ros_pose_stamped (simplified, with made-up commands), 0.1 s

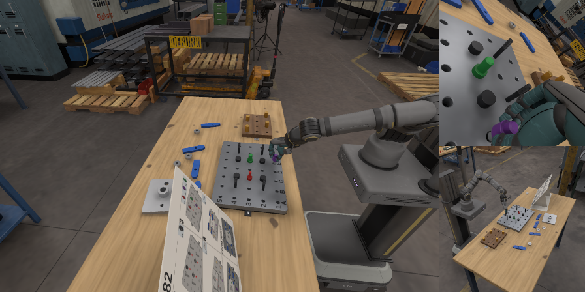R 505 80 61, 0 -1 -100, 62 -79 1, 15, tips 13 24 105, 19 51 106, 4 52 105. Base. Camera 656 762 633, 9 -79 -61, -99 -10 -1
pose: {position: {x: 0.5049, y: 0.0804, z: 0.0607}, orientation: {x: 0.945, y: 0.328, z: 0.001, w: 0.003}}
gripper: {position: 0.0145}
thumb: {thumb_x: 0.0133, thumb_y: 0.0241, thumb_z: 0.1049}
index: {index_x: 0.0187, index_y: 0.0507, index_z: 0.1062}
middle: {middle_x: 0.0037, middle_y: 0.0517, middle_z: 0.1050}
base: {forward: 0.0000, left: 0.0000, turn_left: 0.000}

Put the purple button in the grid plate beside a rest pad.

pose: {position: {x: 0.5046, y: 0.0796, z: 0.0563}, orientation: {x: 0.945, y: 0.328, z: 0.001, w: 0.003}}
gripper: {position: 0.0006}
thumb: {thumb_x: 0.0161, thumb_y: 0.0391, thumb_z: 0.1008}
index: {index_x: 0.0174, index_y: 0.0397, index_z: 0.1024}
middle: {middle_x: 0.0039, middle_y: 0.0484, middle_z: 0.1038}
base: {forward: 0.0002, left: 0.0002, turn_left: 0.000}
